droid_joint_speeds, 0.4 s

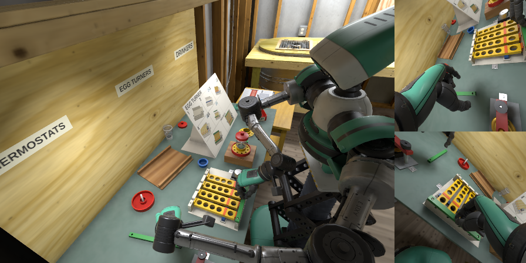R joints 77 -6 -96 104 -142 107 -67, 325 157 72, 1 0 -100, 99 -13 1, 0, tips 15 43 124, 21 53 125, 4 50 125, -13 51 122, -28 53 110. L joints 83 61 -81 70 119 -70 -68, 547 341 114, -1 0 -100, -35 94 1, 46, tips 15 -5 124, 15 -88 125, 6 -44 74, -10 -40 66, -22 -39 59. Torso joints 284. Base. Camera 397 648 754, 16 -79 -60, -99 -15 -7

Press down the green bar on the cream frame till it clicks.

[-0.02, -0.01, -0.03, -0.03, -0.02, -0.03, 0.01, 1.00, 0.000, 0.000, 0.000, 0.000, 0.000, 0.000, 0.000, 0.000, 0.000, 0.000, 0.000, 0.000, 0.000, 0.000, 0.000, 0.00, -0.01, 0.00, -0.02, 0.00, 0.00, -0.01, 0.52, 0.000, 0.000, 0.000, 0.000, 0.000, 0.000, 0.000, 0.000, 0.000, 0.000, 0.000, 0.000, 0.000, 0.000, 0.000, 0.000, 0.000, 0.000, 0.000]
